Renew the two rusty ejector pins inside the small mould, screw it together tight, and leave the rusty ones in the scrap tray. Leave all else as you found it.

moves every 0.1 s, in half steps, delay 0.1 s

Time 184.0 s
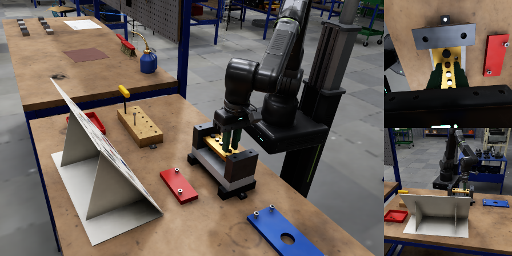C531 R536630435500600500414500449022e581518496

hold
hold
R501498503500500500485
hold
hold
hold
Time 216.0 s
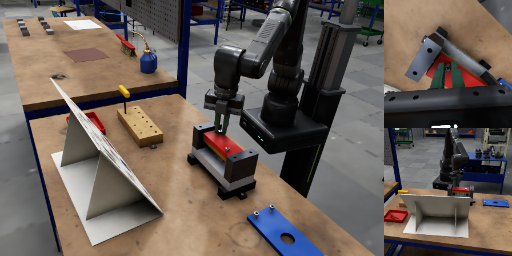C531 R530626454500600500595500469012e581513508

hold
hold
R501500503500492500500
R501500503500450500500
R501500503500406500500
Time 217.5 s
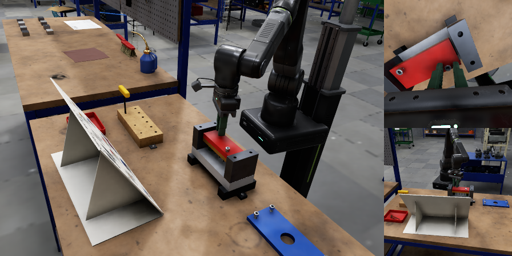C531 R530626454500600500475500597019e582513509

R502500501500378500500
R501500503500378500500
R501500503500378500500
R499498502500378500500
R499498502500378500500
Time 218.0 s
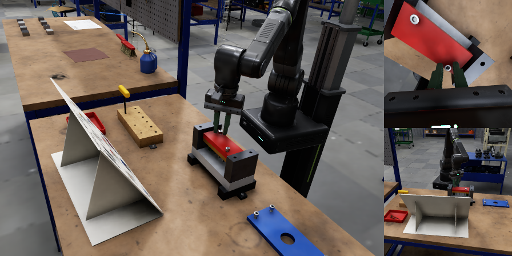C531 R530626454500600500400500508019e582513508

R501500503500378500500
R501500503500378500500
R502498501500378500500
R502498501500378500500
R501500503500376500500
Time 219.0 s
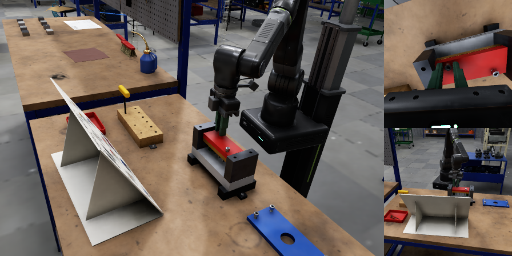C531 R530626454500600500547500412019e581513508

hold
R501498503500496500500
hold
hold
R501498503500508500500
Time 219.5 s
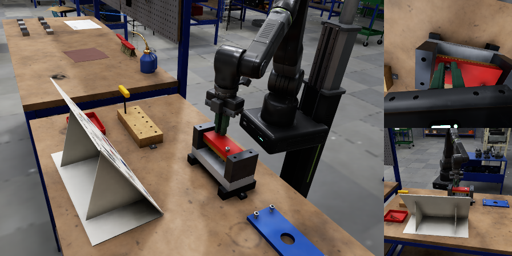C531 R530626454500600500572500431012e582513508

R501498503500550500500
R501498503500596500490
R501498503500618500500
R501498503500620500500
R501498503500622500500
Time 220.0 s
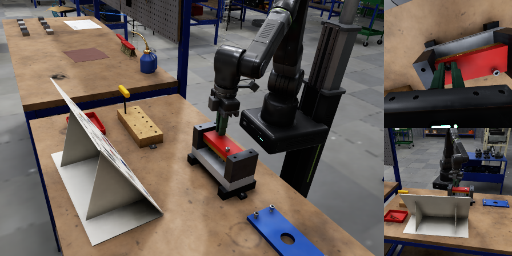C531 R530626454500600500523500403012e581513508

R501498503500622500500
R501498503500622500500
R501498503500622500500
R502498501500622500500
R502498501500622500500
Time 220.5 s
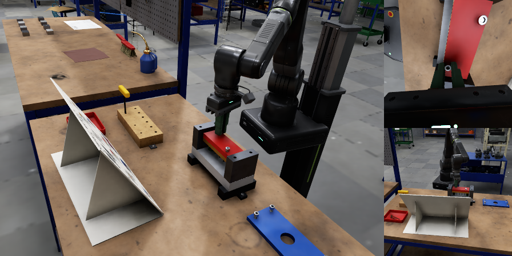C531 R530626454500600500416500446012e581513508

R500498500500622500500
R500498500500622500500
R499498502499622502500
R499498502499622502500
R499498502499622502500
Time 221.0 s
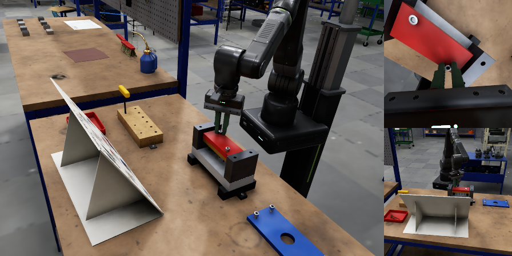C531 R530626454500600500415500552012e581513508

R499498502500624500500
R499498502500624500500
R499498502499622502500
R499498502499622502500
R499498502500622500500
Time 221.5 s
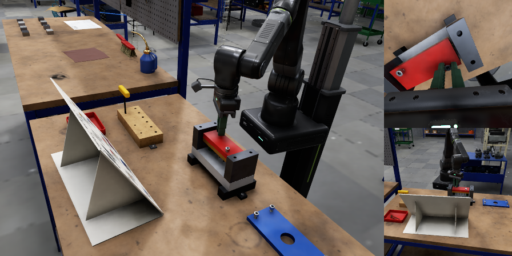C531 R530626454500600500499500600012e581513508

R499498502500622500500
R501498503499622502500
R500498504499622502500
R498498504500622500500
R498498504500622500500
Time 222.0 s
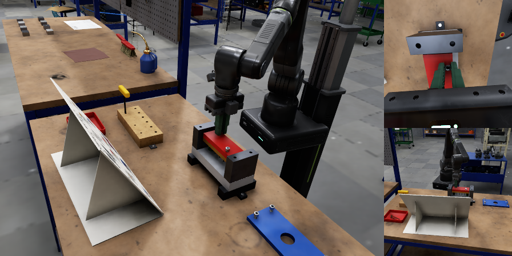C531 R530626454500600500590500544012e581513508

R500498504500614500510
R501498503499572502507
R501498503500528500500
hold
hold
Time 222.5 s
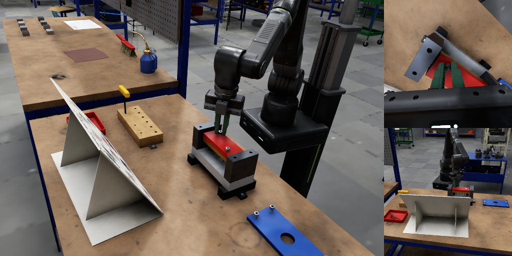C531 R530626454500600500595500469012e581513508

hold
hold
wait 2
R501498503499450502500
R501498503499400502500
R501498503500380500500
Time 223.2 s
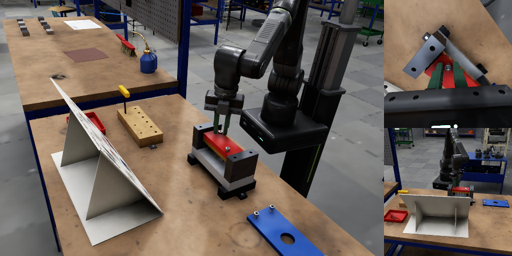C531 R530626454500600500600500492019e581513508

R501500503500378500500
R501500503500378500500
R501498503500378500500
R499498502500378500500
R499498502500378500500
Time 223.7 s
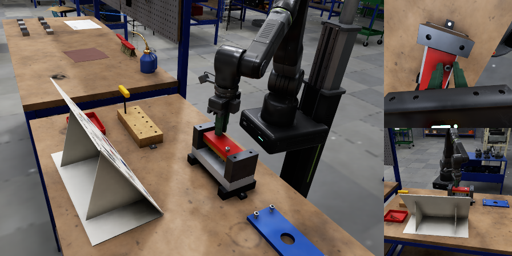C531 R530626454500600500551500586019e582513508

R501500503500378500500
R501498503500378500500
R501498503500378500500
R502498501500378500500
R502500501500378500500
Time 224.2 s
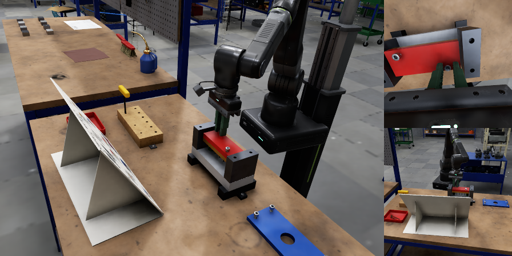C531 R530626454500600500435500576019e581513508

R501500503500378500500
R501498503500378500500
R501498503500376500500
R499498502499376502500
R499498502499378502500
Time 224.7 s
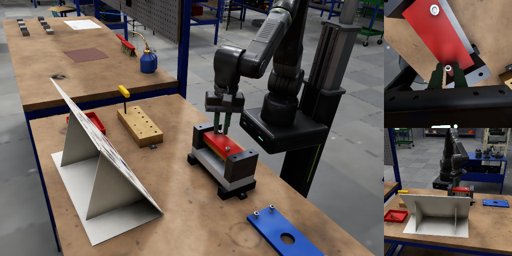C531 R530626454500600500401500485019e581513508

R501498503500378500500
R502498501500378500500
R502500501500378500500
R501498503500378500500
R501498503500378500500
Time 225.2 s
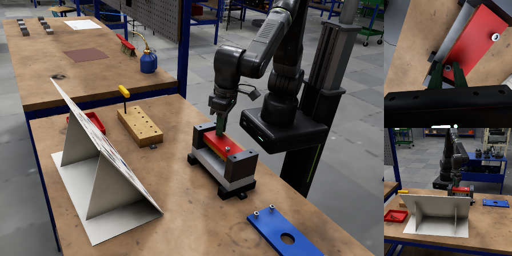C531 R530626454500600500470500404019e581513508

R499498502500378500500
R499500502500378500500
R501500503498386499489
R501498503498428499500
R501498503499472502500
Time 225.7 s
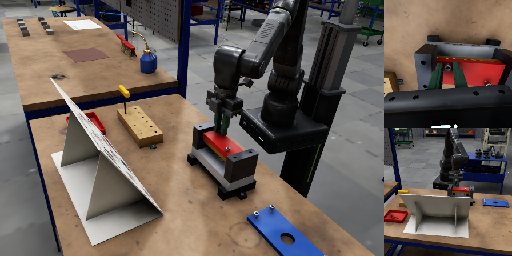C531 R530626454500600500569500427019e581513508

hold
R502498501500500500500
hold
R501498503500510500500
R501498503500550500500
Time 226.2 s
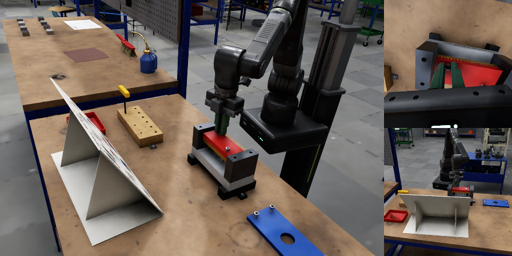C531 R530626454500600500572500431012e581513508

R501498503500594500500
R501498503500618500492
R501498503500622500500
R501498503500622500500
R501498503500622500500
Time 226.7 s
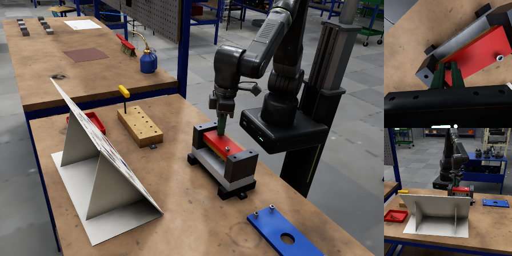C531 R530626454500600500490500401012e581513508

R501498503500622500500
R501498503500622500500
R501498503500622500500
R501498503500622500500
R501498503500622500500
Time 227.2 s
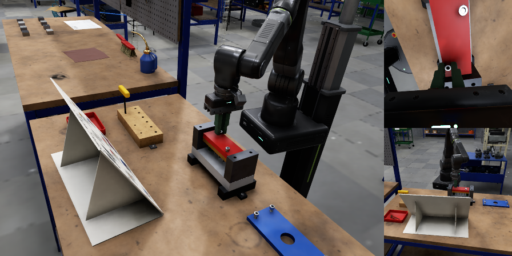C531 R530626454500600500406500466012e581513508

R501498503500622500500
R501498503500622500500
R501498503500622500500
R501498503500622500500
R501498503500624500500
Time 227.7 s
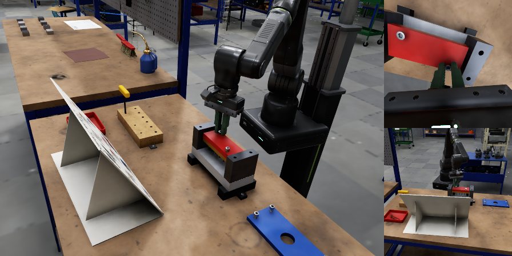C531 R530626454500600500429500570012e581513508

R501498503500624500500
R501498503500622500500
R501498503500622500500
R501498503500622500500
R501498503500622500500
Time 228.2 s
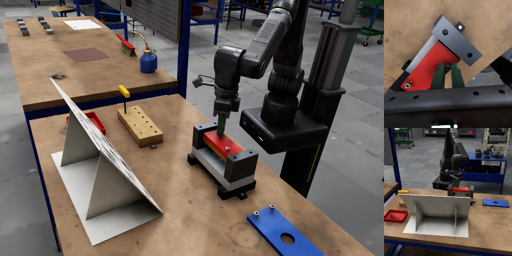C531 R530626454500600500533500595012e581513508

R501498503500622500500
R501498503500622500500
R501498503500622500500
R501498503500622500500
R501498503500614500510
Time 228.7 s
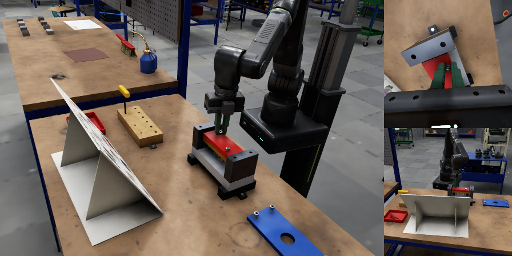C531 R530626454500600500600500501012e581513508

R501498503500572500507
R501498503500528500500
hold
hold
hold
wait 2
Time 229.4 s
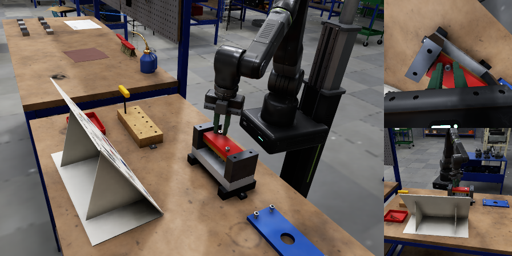C531 R530626454500600500595500468019e581513508

R501492503500452500500
R501484503500404500505
R500478500500386500500
R500480500500384500500
R502482496500384500500
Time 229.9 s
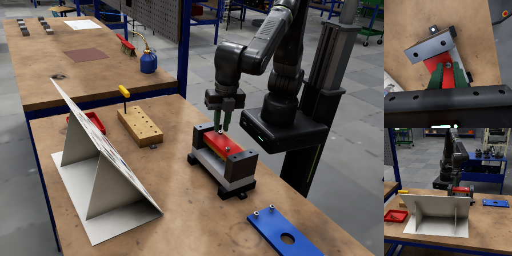C531 R530623454500600500590500543024e582512510

R502486492500384500500
R503490486500384500500
R504496484500384500500
R504498482501384498500
R504498484501384498500
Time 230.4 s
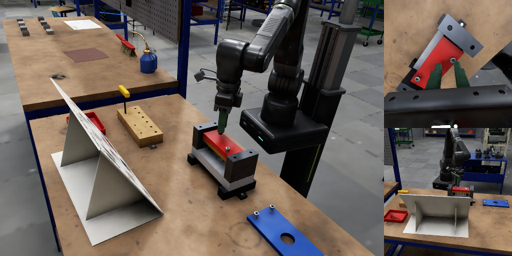C531 R531621450500600500517500599024e583512509

R504498484500384500500
R504498484498384499500
R503498481500384500500
R502500483500384500500
R504500484500384500500
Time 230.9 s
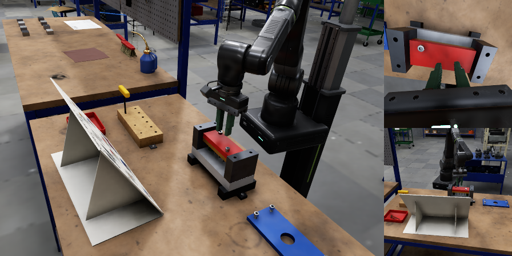C531 R531621445500600500422500562024e582514506

R504498484500384500500
R504498484500384500500
R504498484498384499500
R504498484498384499500
R504498484500384500500
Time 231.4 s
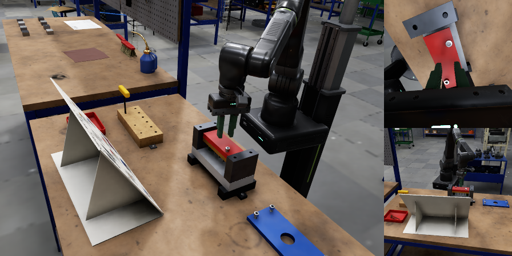C531 R532621440500600500408500462024e582515503

R504498482499384502500
R504498482499384502500
R504498484500384500500
R504498484500384500500
R502498483500384500500
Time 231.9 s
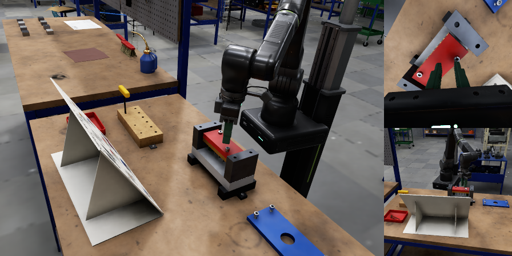C531 R533621435500600500489500401024e582516500

R504498484500384500500
R504498484498386499500
R503498486498396499500
R502498492500436500500
R503498499500476500500
